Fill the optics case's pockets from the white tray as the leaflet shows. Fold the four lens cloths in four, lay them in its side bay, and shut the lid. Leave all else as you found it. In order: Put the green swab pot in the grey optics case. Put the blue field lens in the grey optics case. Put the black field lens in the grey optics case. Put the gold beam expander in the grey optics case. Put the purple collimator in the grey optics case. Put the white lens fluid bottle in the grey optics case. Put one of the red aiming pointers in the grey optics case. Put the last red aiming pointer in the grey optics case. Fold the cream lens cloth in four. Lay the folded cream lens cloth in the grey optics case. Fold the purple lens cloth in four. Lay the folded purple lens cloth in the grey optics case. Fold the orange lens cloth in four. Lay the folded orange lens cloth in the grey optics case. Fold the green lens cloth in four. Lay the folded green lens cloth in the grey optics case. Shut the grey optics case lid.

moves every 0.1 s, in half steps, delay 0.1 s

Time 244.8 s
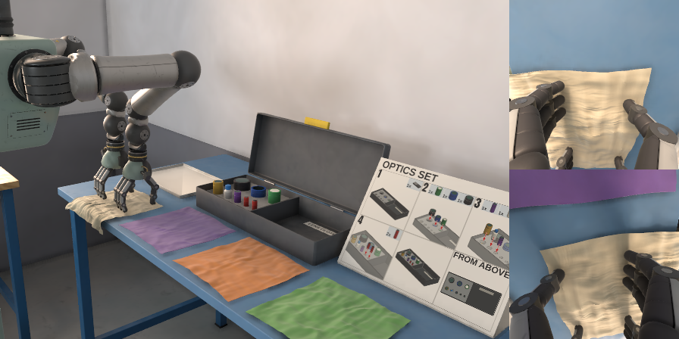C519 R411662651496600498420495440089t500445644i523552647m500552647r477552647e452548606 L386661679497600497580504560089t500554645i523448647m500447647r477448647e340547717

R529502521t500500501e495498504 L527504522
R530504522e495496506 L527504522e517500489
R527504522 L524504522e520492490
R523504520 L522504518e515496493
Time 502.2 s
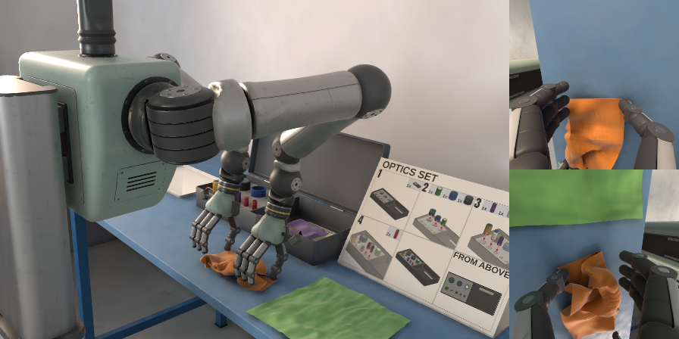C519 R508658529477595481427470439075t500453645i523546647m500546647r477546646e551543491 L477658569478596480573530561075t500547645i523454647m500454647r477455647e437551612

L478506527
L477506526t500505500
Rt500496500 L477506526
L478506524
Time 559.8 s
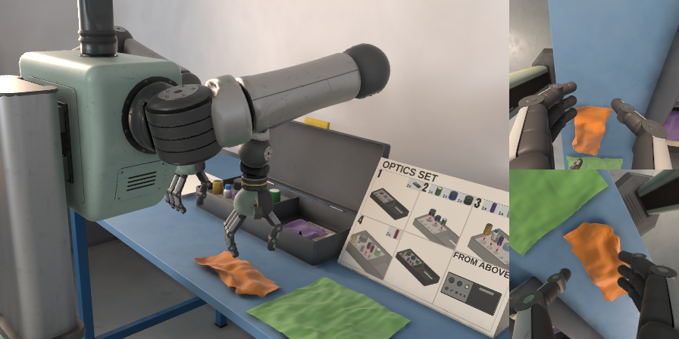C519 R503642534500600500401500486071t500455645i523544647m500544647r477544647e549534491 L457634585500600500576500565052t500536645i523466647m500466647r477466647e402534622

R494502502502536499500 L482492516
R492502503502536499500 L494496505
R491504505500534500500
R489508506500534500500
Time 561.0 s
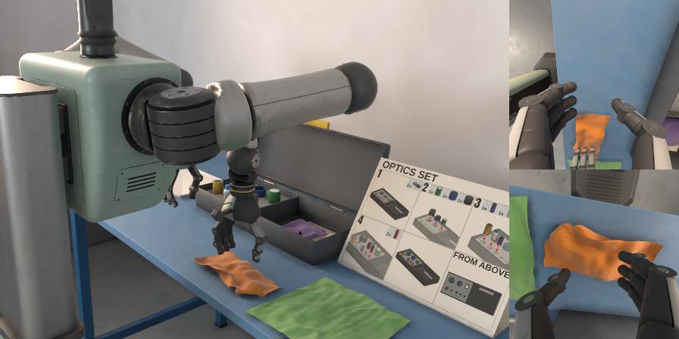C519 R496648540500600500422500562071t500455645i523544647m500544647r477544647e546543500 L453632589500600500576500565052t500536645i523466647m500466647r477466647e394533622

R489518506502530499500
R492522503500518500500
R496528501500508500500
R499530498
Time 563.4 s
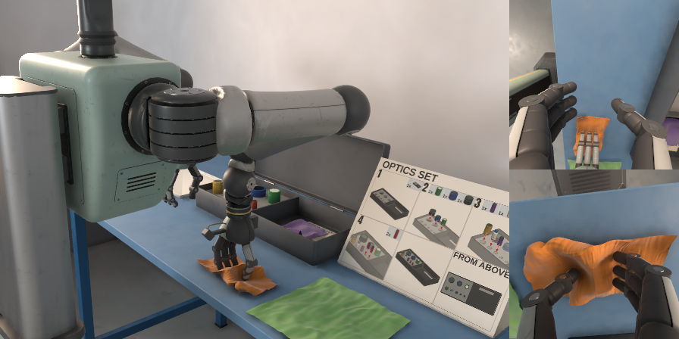C519 R494662541500600501437499578044t500471643i523533646m500533646r477533646e545554502 L453632589500600500576500565052t500536645i523466647m500466647r477466647e394533622

R504502492i500494500m500494500r500494500
R504502492i500496500m500495500r500496500
R504502492t500500501i500497500r500497500 L500498497
R504502492
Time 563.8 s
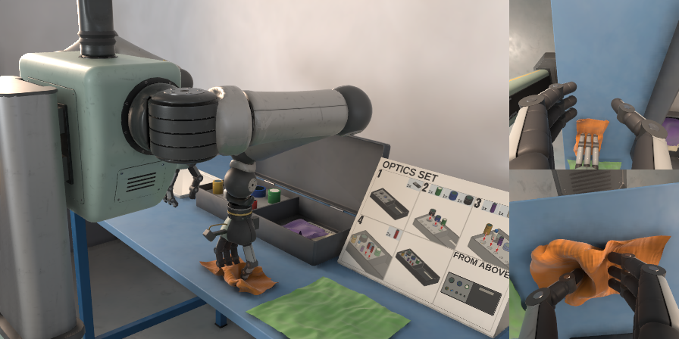C519 R495662540500600501437499578034t500476643i523528646m500528646r477528646e546554501 L453632590500600500576500565052t500536645i523466647m500466647r477466647e394533622

R505502491t500498501
Rt500500501i500498501m500498501r500498501
R504502492t500504500i500496500m500496500r500496500
R505502491t500507499i500494500m500494500r500494500
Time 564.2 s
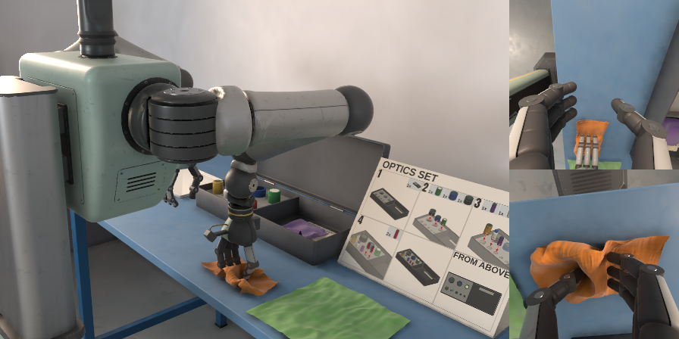C519 R495662539500600501437499578033t500476644i523527646m500527646r477527646e546554501 L453632590500600500576500565052t500536645i523466647m500466647r477466647e394533622

R505502491t500508498i500494499m500494499r500494499
R504502492t500508498i500494499m500494499r500494499
R504502492t500507498i500495499m500494499r500495499
R504502492i500496500r500496500
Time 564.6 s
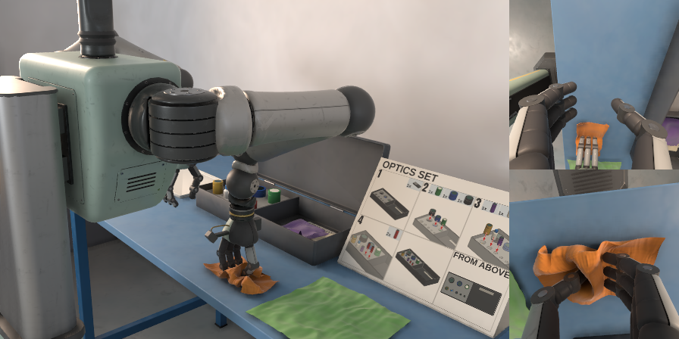C519 R496662538500600501437499578020t500483642i523520645m500521645r477520645e547554500 L453632590500600500576500565052t500536645i523466647m500466647r477466647e394533622

R504500492t500504500i500496500m500496500r500496500
R504500492t500504500i500496500m500496500r500496500
R505500494
R505500494t500504500i500496500m500496500r500496500
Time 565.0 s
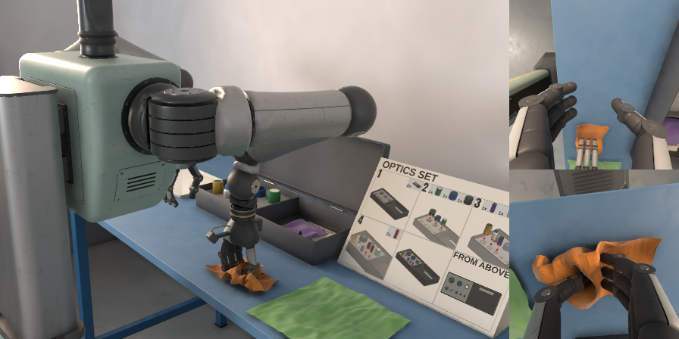C519 R497662537500600501437499578010t500488642i523516645m500516645r477515645e547554499 L453632589500600500576500565052t500536645i523466647m500466647r477466647e394533622

R504500492
R502498493t500504499i500496499m500496499r500496499
R502498493t500504499m500496499
R504498495i500497499r500497499
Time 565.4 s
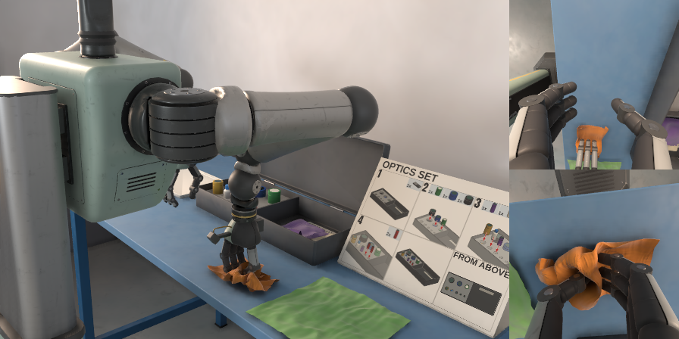C519 R497662536500600501437499578003t500491641i523512645m500513645r477512644e548554498 L453632590500600500576500565052t500536645i523466647m500466647r477466647e394533622

R504498495t500503499i500497500m500497500r500498500
R502498493m500497500r500498500
R502498493t500503499r500498500
R504498495i500498500m500497499r500498500
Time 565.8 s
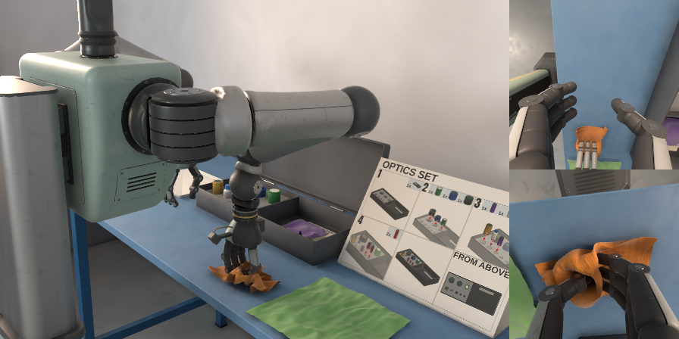C519 R498662536500600501437499578001t500492641i523510645m500512645r477510644e548553497 L453632590500600500576500565052t500536645i523466647m500466647r477466647e394533622

Rm500496499r500498500
Rt500503499r500498500
Rt500504499i500498499
Rr500498500
Rm500496499
Ri500498500m500495499
Rt500505499
Rr500498499
Rt500505498i500497499r500497499
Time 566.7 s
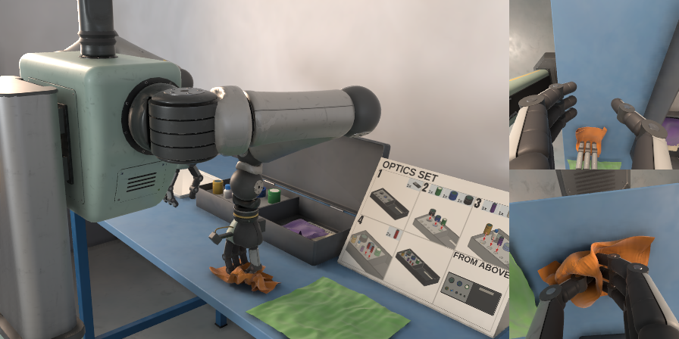C519 R498662535500600501437499578001t500493642i523509645m500511646r477509645e549553497 L453632589500600500576500565052t500536645i523466647m500466647r477466647e394533622

Rt500505498m500494498
R500500497i500497499
R502500496
Rt500506498
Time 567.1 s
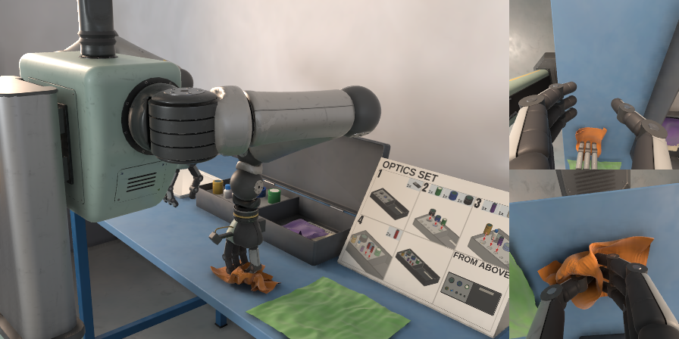C519 R499662535500600501437499578001t500493642i523508645m500512646r477508645e549553496 L453632590500600500576500565052t500536645i523466647m500466647r477466647e394533622

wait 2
Ri500497499r500497499
hold
R500496497m500493497
R500490497
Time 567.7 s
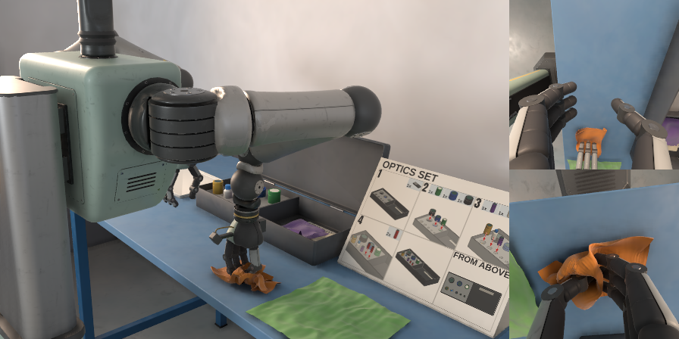C519 R499662535500600501437499578001t500494643i523507645m500512647r477508645e549553496 L453632589500600500576500565052t500536645i523466647m500466647r477466647e394533622

R498482497
R498474497
R499472498m500492498
R502472499
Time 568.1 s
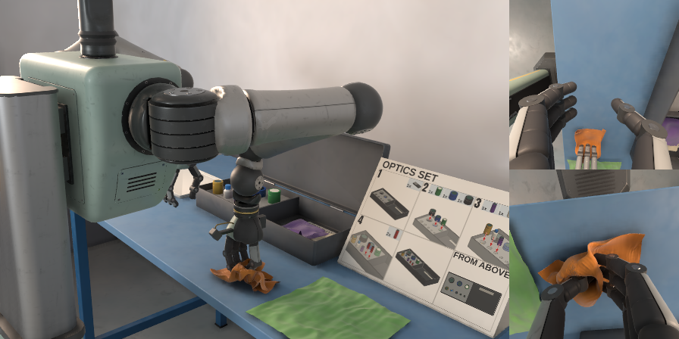C519 R499658535500600501437499578001t500494643i523507645m500512647r477507645e549550495 L453632589500600500576500565052t500536645i523466647m500466647r477466647e394533622

R502470499499500498500e500474500
R502468499t500506497e497472502
R501466502i500497500r500497500
R501464502
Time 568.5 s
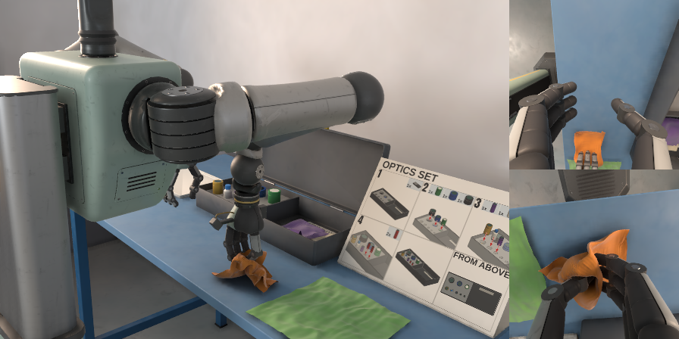C519 R499651535501600500437500578001t500493643i523507645m500512647r477507645e549544495 L453632590500600500576500565052t500536645i523466647m500466647r477466647e394533623

R503462500500498500500t500507497m500492497
R506460501i500497499
R504460502500498500500
R504460502m500491497r500498499
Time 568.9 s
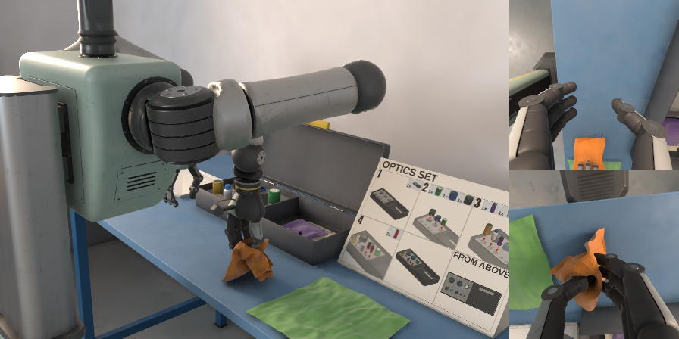C519 R500644536501600500437500577000t500494643i523506645m500512647r477505645e549540494 L453632589500600500576500565052t500536645i523466647m500466647r477466647e394533623

R504460502498498501500t500507497
R505460504
R506460505500498500500e497468492
R508462507r500498499e494458492
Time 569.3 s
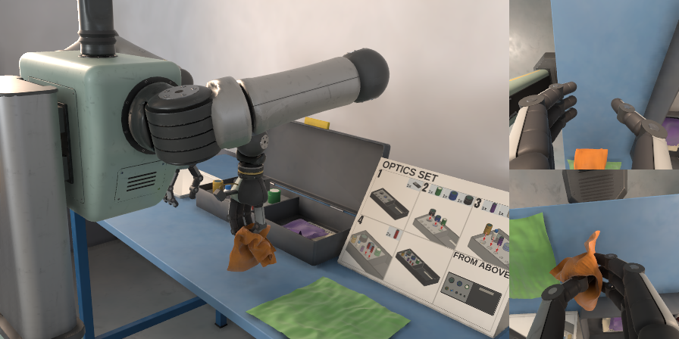C519 R501635537500600500436500576000t500494643i523506645m500512647r477505645e549535491 L453632589500600500576500565052t500536645i523466647m500466647r477466647e394533623

R510462510e489452493
R514462512e491458492
R517462512e492472493
R518464514e495478491
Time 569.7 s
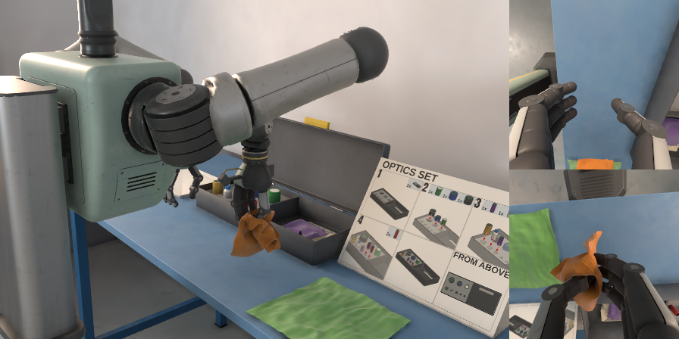C519 R504626540500600500435500576000t500494643i523506645m500512647r477505645e547524489 L453632590500600500576500565052t500536645i523466647m500466647r477466647e394533623

R519466515
R518466517
R515470513
R512478509
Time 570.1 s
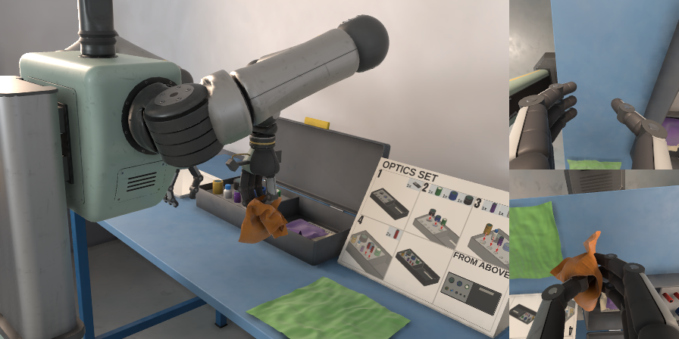C519 R508618544500600500435500576000t500494643i523506645m500512647r477505645e547520487 L453632589500600500576500565052t500536645i523466647m500466647r477466647e394533622

R506486505
hold
hold
hold
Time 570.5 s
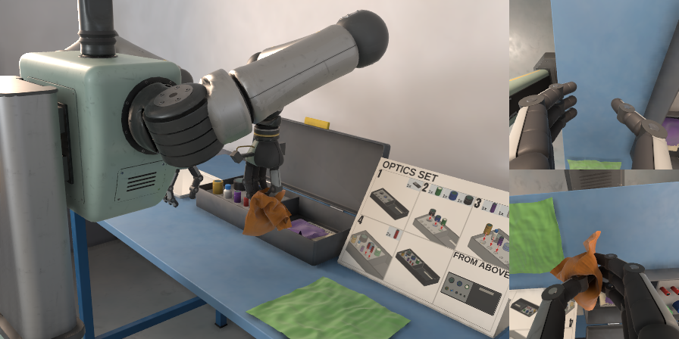C519 R509616545500600500435500576000t500494643i523506645m500512647r477505645e546519487 L453632589500600500576500565052t500536645i523466647m500466647r477466647e394533622

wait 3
B506501500
B518503500
B530506501
B539508501
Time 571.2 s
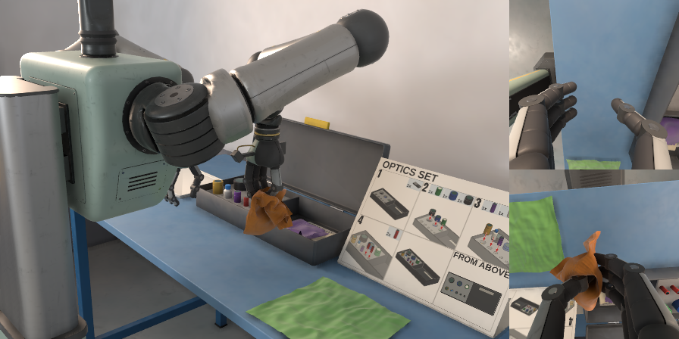C519 R511615548500600500435500576000t500494643i523506645m500512647r477505645e550519493 L455632592500600500576500565052t500536645i523466647m500466647r477466647e398533628

B542508501
B541507501
B534506501
B524505500
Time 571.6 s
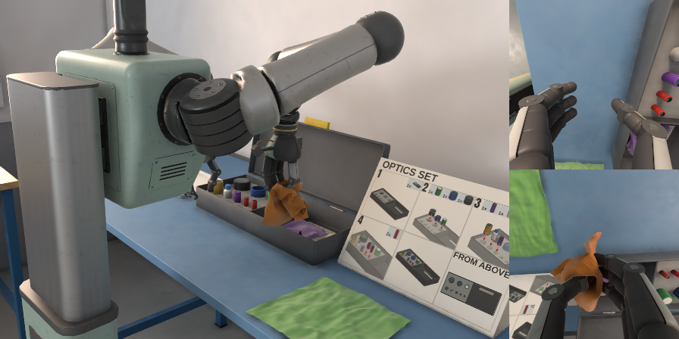C519 R523617565499600499435500576000t500494643i523506645m500512647r477505645e561519508 L467633610499600499576501565052t500536645i523466647m500466647r477466647e408533643

B510502500
L495496491502500499500
L497496492
hold
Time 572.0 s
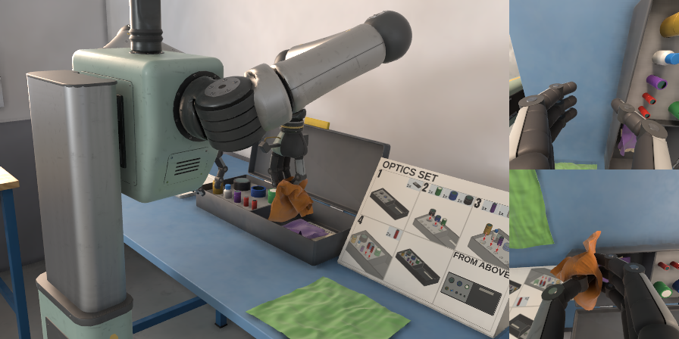C519 R524616568500600500435500576000t500494643i523506645m500512647r477505645e562519510 L468632612500600500576500565052t500536645i523466647m500466647r477466647e409533645

hold
hold
hold
hold
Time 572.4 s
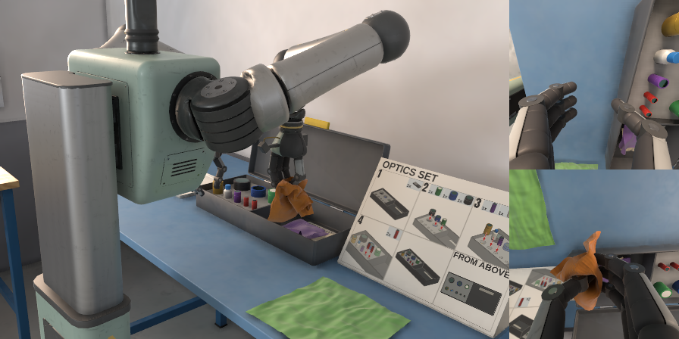C519 R525616568500600500435500576000t500494643i523506645m500512647r477505645e562519510 L469633612500600500576500565052t500536645i523466647m500466647r477466647e410533645

hold
hold
hold
R509500505
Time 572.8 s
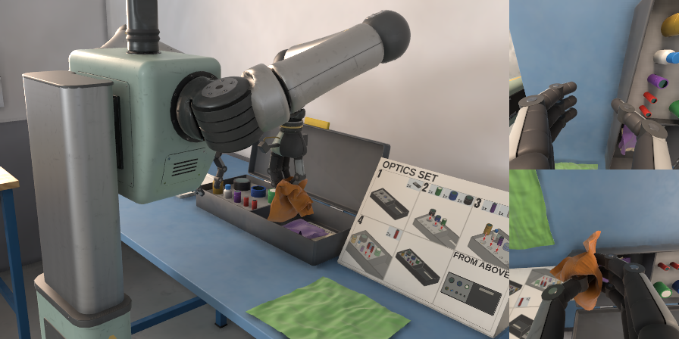C519 R525616568500600500435500576000t500494643i523506645m500512647r477505645e562519510 L468632612500600500576500565052t500536645i523466647m500466647r477466647e410533645

R519500511
R527498515
R535496519
R539498521
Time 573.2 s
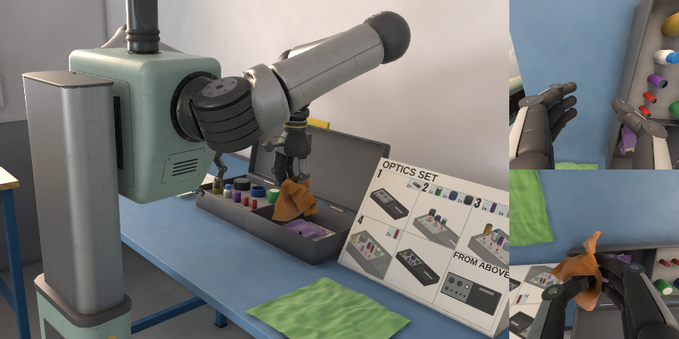C519 R529616571500600500435500576000t500494643i523506645m500512647r477505645e563519510 L469632612500600500576500565052t500536645i523466647m500466647r477466647e410533645

R537498522
R534498522
R537498522
R537498522
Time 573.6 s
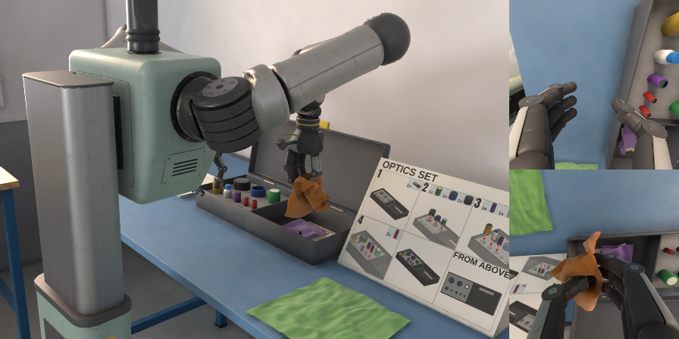C519 R538616576500600500435500576000t500494643i523506645m500512647r477505645e562520511 L469632612500600500576500565052t500536645i523466647m500466647r477466647e410533645

R536498520502502499500e495498509
R532502518
R525508516
R519516511
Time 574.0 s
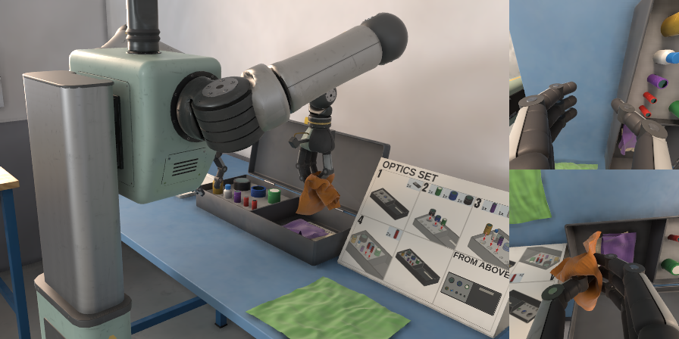C519 R545616581500600500435500576000t500494643i523506645m500512647r477505645e562521513 L469632612500600500576500565052t500536645i523466647m500466647r477466647e410533645

R513522507
R511526507
R508526507
R506526505
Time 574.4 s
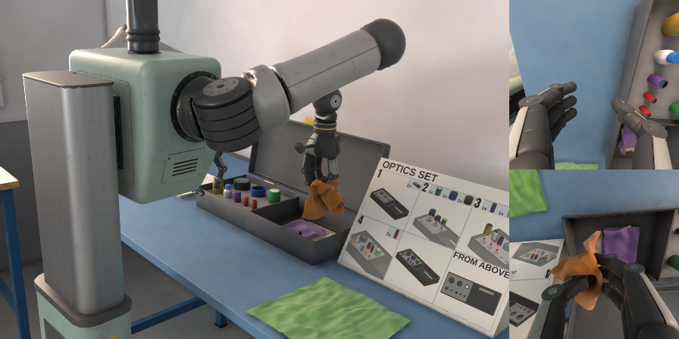C519 R549621584500600500435500576000t500494643i523506645m500512647r477505645e562524515 L469632612500600500576500565052t500536645i523466647m500466647r477466647e410533645

R504526505
R499526506
R493526508
R490524510
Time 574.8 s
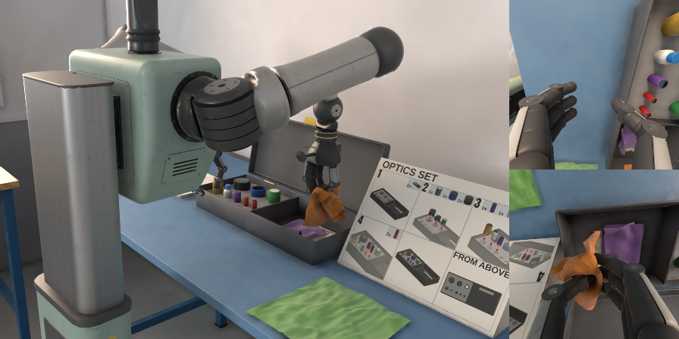C519 R549628585500600500435500576000t500494643i523506645m500512647r477505645e562528518 L469632612500600500576500565052t500536645i523466647m500466647r477466647e410533645

R489524511
R487522513
R485520514
R485520514500500500500
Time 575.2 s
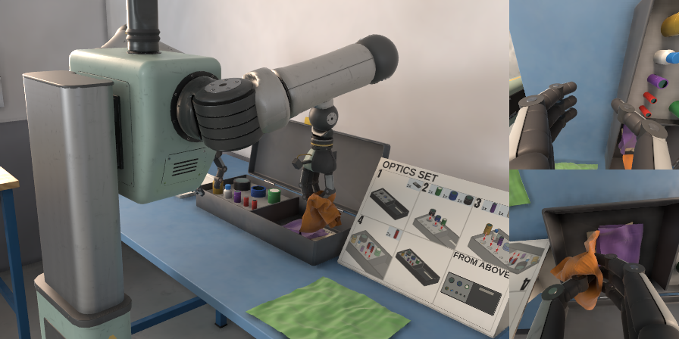C519 R547633589500600500435500576000t500494643i523506645m500512647r477505645e560532523 L468632612500600500576500565052t500536645i523466647m500466647r477466647e410533645

R484518515e482510529
R482516516498500497500
R482514516496500495500
R481516517496500495500
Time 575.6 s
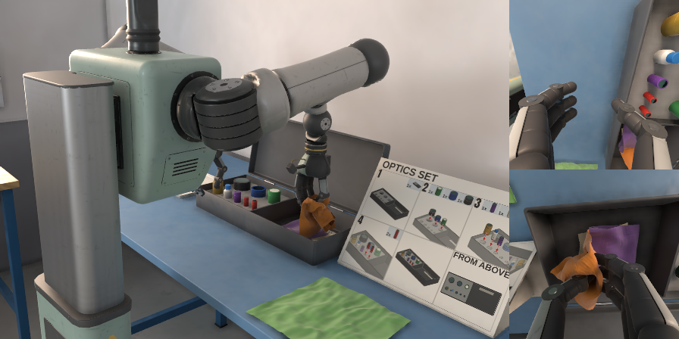C519 R543637593501600498435502576000t500494643i523506645m500512647r477505645e556534529 L469632612500600500576500565052t500536645i523466647m500466647r477466647e410533645

R482516516495500496500
R484516515495500496500
R484518515495500494500
R484518515494500492500
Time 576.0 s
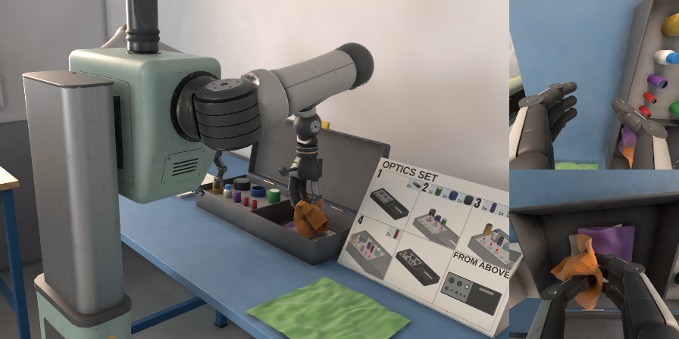C519 R539641597504600494436507576000t500494643i523506645m500512647r477505645e549537537 L468632612500600500576500565052t500536645i523466647m500466647r477466647e410533645

R482518516492500493500
R482518516494500495500
R484520515492500493500
R485520514492500493500
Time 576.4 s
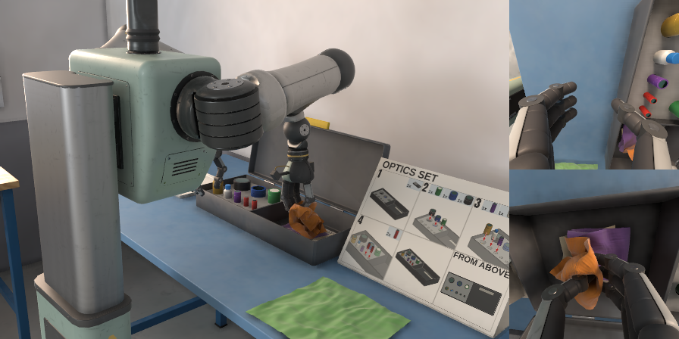C519 R536646601509599488436515576000t500494643i523506645m500512647r477505645e540541545 L468632612500600500576500565052t500536645i523466647m500466647r477466647e410533645

R484520515494498492500
R485520514494498492500
R485518514492500493500
R487514510494500495500
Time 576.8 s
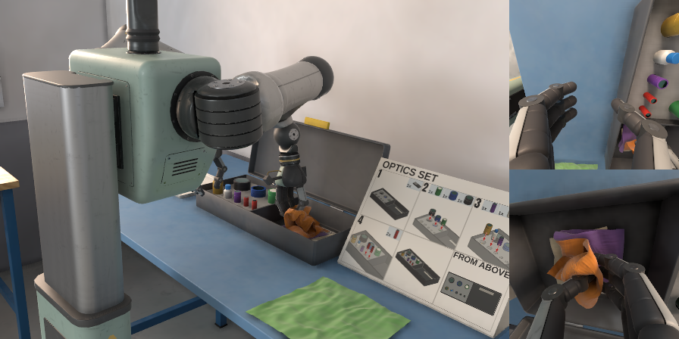C519 R533651605514597483437522574000t500494643i523506645m500512647r477505645e529547553 L468632612500600500576500565052t500536645i523466647m500466647r477466647e410533645

R491508507496500495500
R496504501
hold
hold
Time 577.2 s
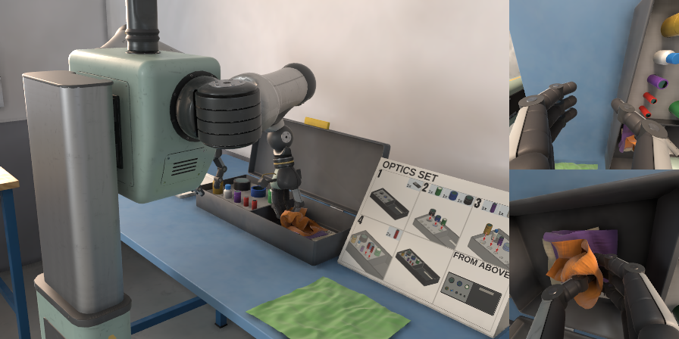C519 R531653607517596480437526573000t500494643i523506645m500512647r477505645e524549555 L468632612500600500576500565052t500536645i523466647m500466647r477466647e410533645

hold
hold
hold
hold
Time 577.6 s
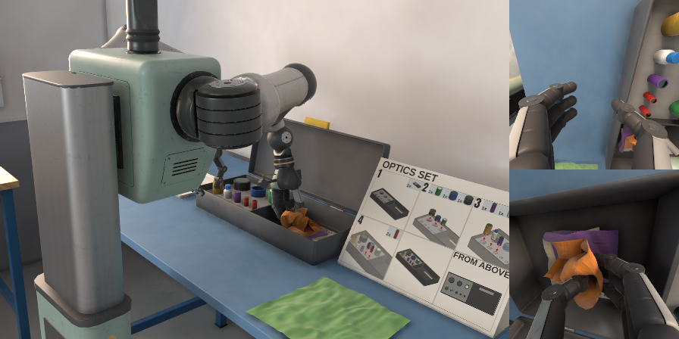C519 R531653607517597480437526573000t500494643i523506645m500512647r477505645e524549555 L468632612500600500576500565052t500536645i523466647m500466647r477466647e410533645

R499496496
hold
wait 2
R500498497
R499496498t500504498i500499499m500493497r500501500
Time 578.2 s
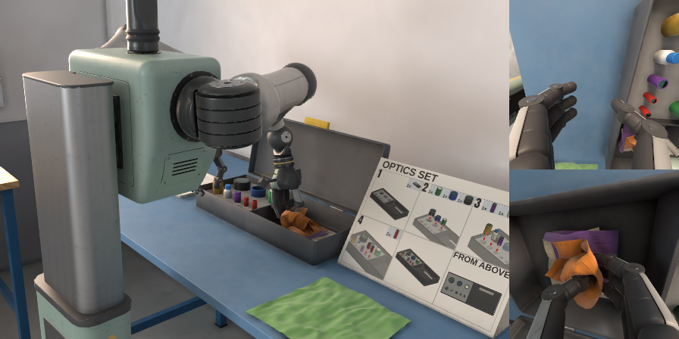C519 R531652607517597480437526573000t500494643i523506645m500512647r477505645e524549555 L468632612500600500576500565052t500536645i523466647m500466647r477466647e410533645

R496496498501500502500t500495501i500505501m500499499r500506501
R497496500502500503500t500494502r500506502
R497496500506500505500t500490502i500508501m500503499r500508501
R494498502508500507500t500494502i500503501m500502500r500503501
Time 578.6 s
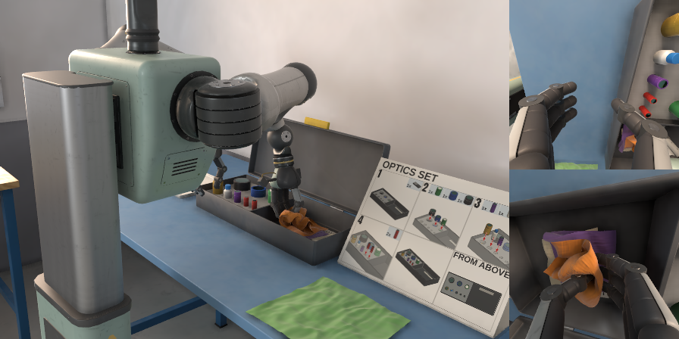C519 R531652607515597481437524574003t500490644i523510646m500511647r477510646e526548554 L468632612500600500576500565052t500536645i523466647m500466647r477466647e410533645

R494498505508500507500t500494500i500505500m500504500r500505500
R489498506509500508500t500498500i500502500m500502500r500502500
R487498510512500509500t500496500i500505500m500505500r500505500
R489498511512500509500t500498500i500502500m500502500r500502500
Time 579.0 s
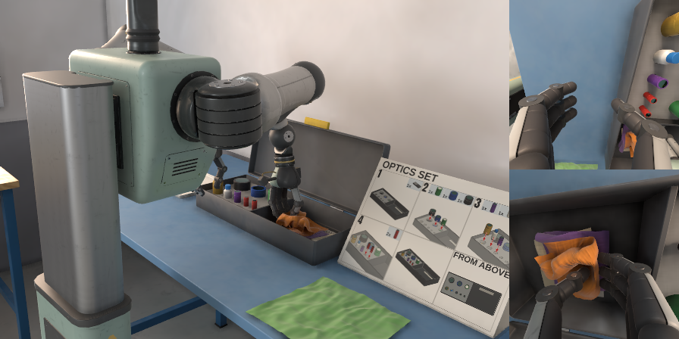C519 R529652609511599487436517575012t500484645i523514646m500514646r477514646e530548552 L468632612500600500576500565052t500536645i523466647m500466647r477466647e410533645

R486496511510500510500t500495500i500505500m500504500r500505500
R487494510510500510500t500494500i500506500m500506500r500506500
Rm500505500
R499498498
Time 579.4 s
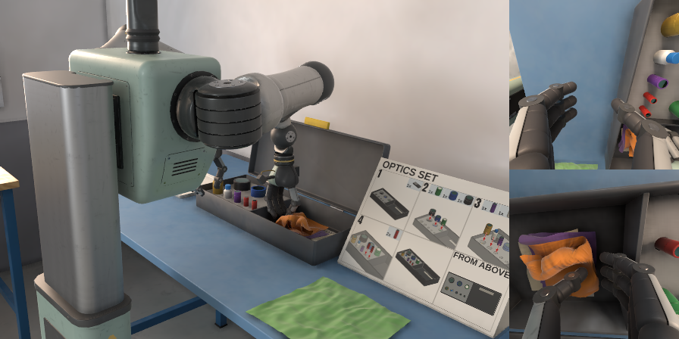C519 R526651612503600495435506576023t500479645i523520646m500520646r477520646e535547549 L468632612500600500576500565052t500536645i523466647m500466647r477466647e410533645

hold
hold
R506498495501500502500t500498500i500502500m500502500r500502500
R514498495504500502500
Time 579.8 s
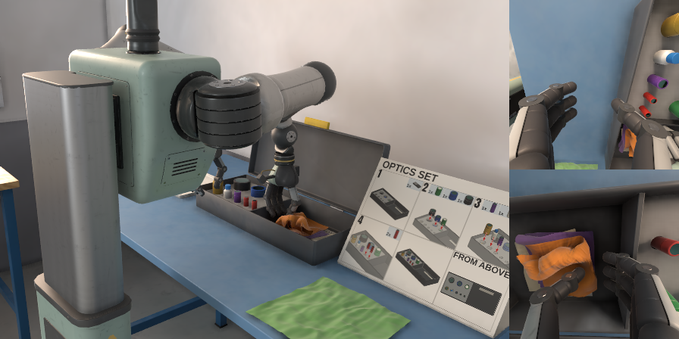C519 R526651613503600495435506576027t500477645i523522647m500521646r477522646e535548549 L468632612500600500576500565052t500536645i523466647m500466647r477466647e410533645

R515498493t500495500i500505500m500505500r500505500
R515498493t500498500i500501500m500502500r500501500
R512498493t500496500i500504500m500504500r500504500
R507498492t500498500i500501500m500501500r500501500e500494500
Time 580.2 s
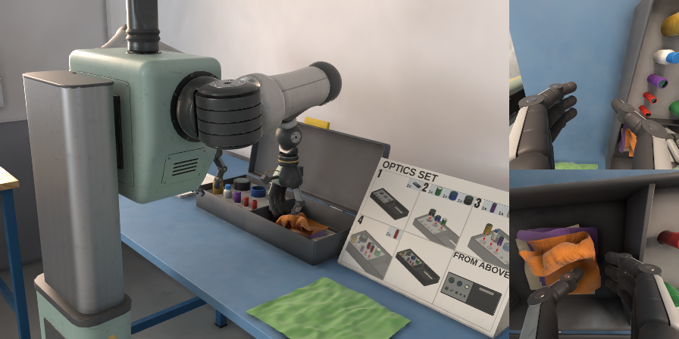C519 R530651612502600497435504576034t500474645i523525647m500525647r477525647e538547547 L469632612500600500576500565052t500536645i523466647m500466647r477466647e410533645

R499498488t500495500i500504500m500505500r500505500
R492496486t500493500i500507500m500507500r500507500
R486496485t500492500i500508500m500508500r500508500
R482498483
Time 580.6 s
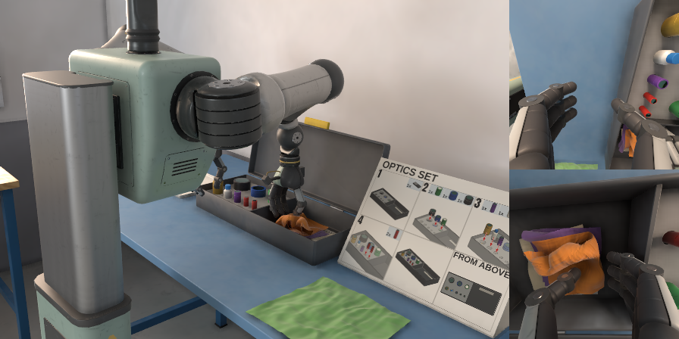C519 R529651610502600497435504576042t500469645i523529647m500529647r477529647e539546547 L468632612500600500576500565052t500536645i523466647m500466647r477466647e410533645

R481498482
R483498481
R483500481
R480500480
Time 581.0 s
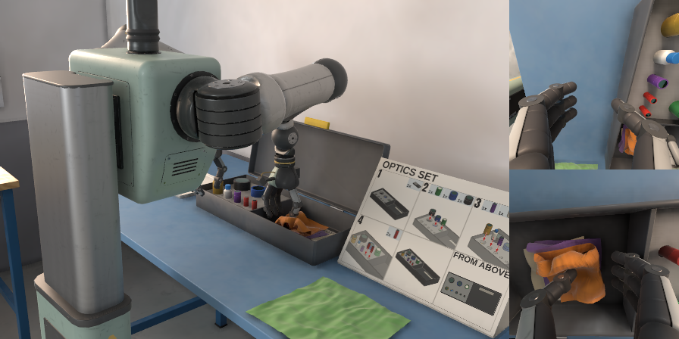C519 R525651607503600497435504576052t500464645i523534647m500534647r477535647e541545545 L468632612500600500576500565052t500536645i523466647m500466647r477466647e410533645

R481500482
R485500484
R486500485
R489498489
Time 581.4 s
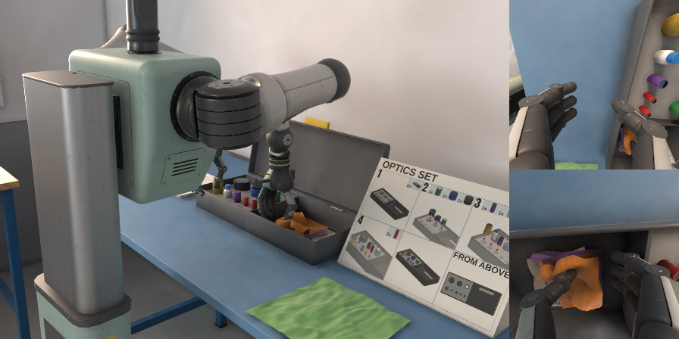C519 R521652604503600497435504576053t500464645i523535647m500535647r477535647e542545544 L468632612500600500576500565052t500536645i523466647m500466647r477466647e410533645

R494498492
hold
hold
hold
R499492496501502502500t500496500i500503500m500503500r500503500
